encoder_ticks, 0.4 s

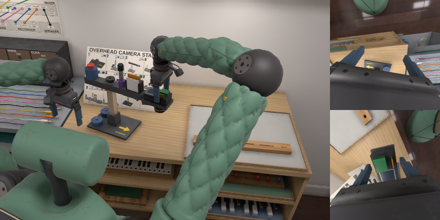R joints 145 15 -127 101 -38 71 147, 678 42 260, 0 0 -100, -100 -2 0, 80. L joints 139 72 -100 141 128 -101 71, 393 300 237, 0 0 -100, 0 100 0, 110. Torso joints 472. Base. Camera -276 -446 966, 72 36 -59, 45 -89 2
3699,2223,599,3192,1610,2860,3717,80,3633,2873,912,3656,3508,894,2861,110,472,0,0,2048

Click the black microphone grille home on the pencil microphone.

3696,2223,597,3197,1606,2852,3720,80,3633,2873,912,3656,3508,894,2861,110,472,0,0,2048
